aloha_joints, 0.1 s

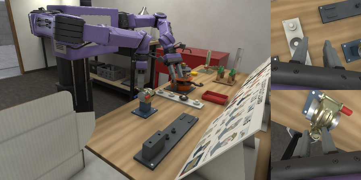R joints 91 17 80 104 -62 -96 -101, 406 24 143, 0 0 -100, 60 -80 0, 27. L joints 106 71 58 127 46 52 30, 507 213 162, 53 -25 -81, -42 -91 0, 36. Torso joints 791. Base. Camera 885 -646 460, -56 73 -39, 79 62 4
[1.857, 1.238, 1.020, 2.213, 0.805, 0.906, 0.516, 0.38, 1.586, 0.303, 1.403, 1.808, -1.083, -1.684, -1.769, 0.29, 0.791, 0.000, 0.000, 0.000]

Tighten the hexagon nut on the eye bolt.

[1.853, 1.236, 1.019, 2.211, 0.800, 0.902, 0.520, 0.38, 1.511, 0.309, 1.469, 1.803, -1.105, -1.764, -2.227, 0.29, 0.793, 0.000, 0.000, 0.000]
